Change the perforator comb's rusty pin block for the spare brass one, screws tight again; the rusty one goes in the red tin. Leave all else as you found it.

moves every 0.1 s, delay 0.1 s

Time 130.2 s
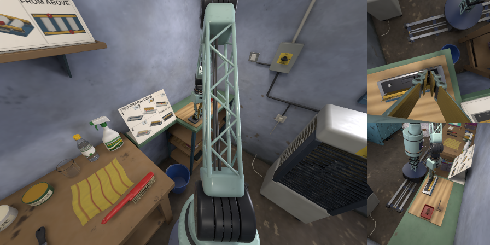C539 R531664477500600500407500462008e529487403

R500501500500540500500
R500501500500540500500
R500501500500540500500
R500501500500540500500
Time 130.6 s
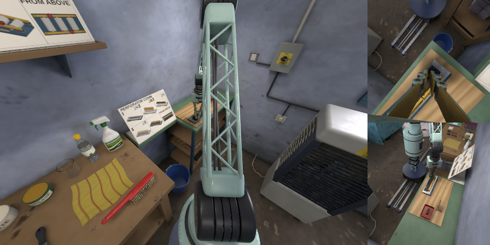C539 R531664477500600500403500523008e529487403

R500501500500540500500
R500501500500540500500
R501501500500540500500
R501501500500540500500
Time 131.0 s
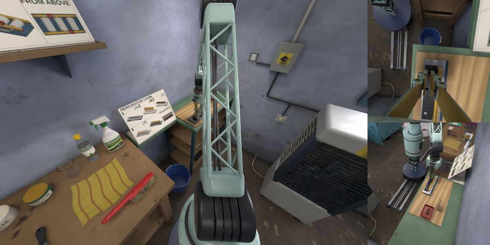C539 R531664477500600500434500575008e529487403

R501501500500540500500
R500501500500540500500
R500501500500541500500
R501501500500541500500
